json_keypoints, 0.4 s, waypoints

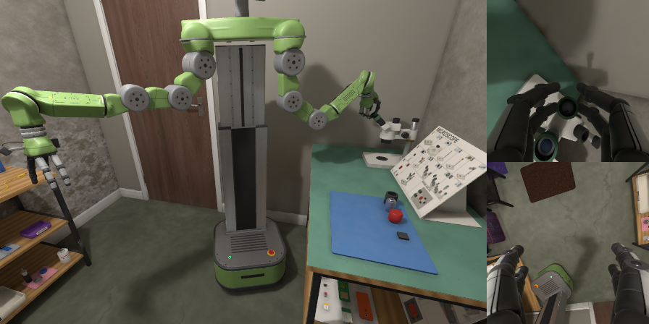R 431 -698 996, 15 2 -99, -58 -81 -11, 126, tips 18 -74 147, 18 74 147, -18 74 147, -18 -74 147. L -54 730 1043, -39 52 -76, -24 73 63, 22, tips 19 19 147, 18 -19 147, -18 -22 147, -18 22 147. Base. Camera 1150 -124 1348, -90 9 -42, 11 99 -3
{"right": {"points": [413.7, -700.6, 1114.3, 473.5, -638.5, 1003.4, 389.0, -756.7, 987.9], "thumb": [18.4, -73.9, 146.7], "index": [18.4, 73.7, 146.7], "middle": [-18.4, 73.7, 146.7], "ring": [-18.4, -73.7, 146.7]}, "left": {"points": [-6.6, 667.2, 1133.3, -59.1, 745.5, 1056.1, -48.8, 714.4, 1029.2], "thumb": [18.7, 19.2, 146.6], "index": [18.4, -19.2, 146.6], "middle": [-18.4, -21.7, 146.9], "ring": [-18.4, 21.7, 147.0]}, "base": [0.0, 0.0, 0.000]}

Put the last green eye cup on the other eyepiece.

{"right": {"points": [413.9, -699.4, 1115.2, 473.8, -637.3, 1004.3, 389.3, -755.5, 988.8], "ring": [-18.4, -73.6, 146.7]}, "left": {"points": [-5.9, 669.2, 1130.7, -61.1, 756.0, 1060.6, -45.1, 707.4, 1018.9], "thumb": [18.7, 31.2, 146.6], "index": [18.4, -31.2, 146.6], "middle": [-18.4, -36.1, 146.8], "ring": [-18.4, 35.6, 146.9]}, "base": [-0.1, 0.0, 0.000]}
